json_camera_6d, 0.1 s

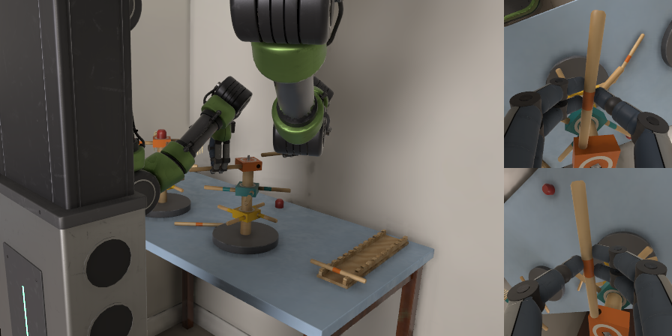R 106 -53 1419, -16 82 55, 38 56 -73, 7, tips 0 -12 145, 12 11 146, -12 12 146. L -100 -3 1300, -11 91 40, -38 -41 83, 6, tips 0 13 145, 12 -11 146, -12 -11 146. Base. Camera 582, 4 -96 -26
{"right": {"position": [0.106, -0.053, 1.419], "rotation": [0.911, -0.097, 0.401, 0.382, 0.564, -0.732], "gripper": 0.007, "thumb": [0.000, -0.012, 0.145], "index": [0.012, 0.011, 0.146], "middle": [-0.012, 0.012, 0.146]}, "left": {"position": [-0.100, -0.003, 1.300], "rotation": [-0.917, 0.060, -0.395, -0.383, -0.414, 0.826], "gripper": 0.006, "thumb": [0.000, 0.013, 0.145], "index": [0.012, -0.011, 0.146], "middle": [-0.012, -0.011, 0.146]}, "base": [0.000, 0.000, 0.000]}

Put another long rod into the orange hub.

{"right": {"position": [0.102, -0.052, 1.420], "rotation": [0.917, -0.068, 0.392, 0.359, 0.568, -0.741], "gripper": 0.000, "thumb": [0.000, -0.002, 0.140], "index": [0.012, 0.003, 0.142], "middle": [-0.012, 0.005, 0.143]}, "left": {"position": [-0.099, -0.003, 1.301], "rotation": [-0.918, 0.060, -0.393, -0.381, -0.413, 0.827], "gripper": 0.000, "thumb": [0.000, 0.003, 0.142], "index": [0.012, -0.002, 0.142], "middle": [-0.012, -0.003, 0.143]}, "base": [0.000, 0.000, 0.000]}
